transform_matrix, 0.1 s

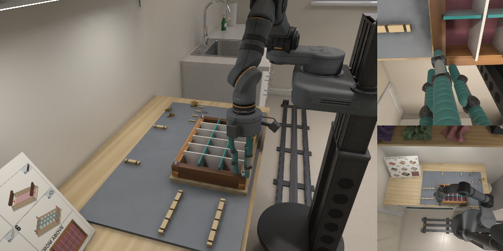R 277 430 101, -7 8 -99, 64 -76 -11, 29. Base. Camera 205 1134 671, 29 -81 -50, -95 -31 -3
matrix: 0.762 0.644 -0.066 0.277 0.648 -0.757 0.085 0.430 0.005 -0.107 -0.994 0.101; gripper: 0.029
base: 0.000 0.000 0.000

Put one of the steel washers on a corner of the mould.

matrix: 0.762 0.644 -0.067 0.277 0.648 -0.757 0.084 0.430 0.004 -0.107 -0.994 0.117
